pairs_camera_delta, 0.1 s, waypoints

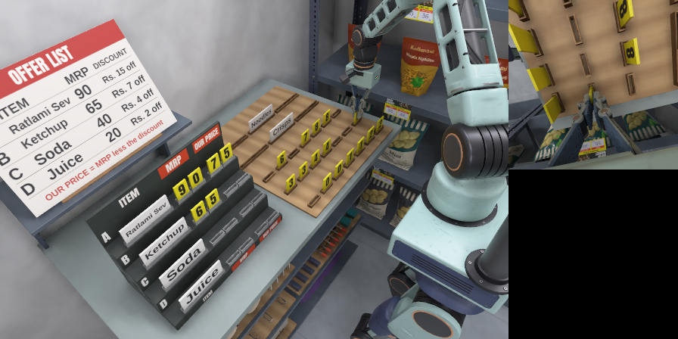R 364 -201 1275, 10 71 70, -76 -40 52, 4. Base. Camera 847, -10 -70 -70

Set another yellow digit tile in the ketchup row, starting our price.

position x=-10 y=-30 z=-37 rotation rx=+0.4 ry=+0.0 rz=+0.1 grip=-4 | base forward=-1 left=+0 turn_left=+0.0
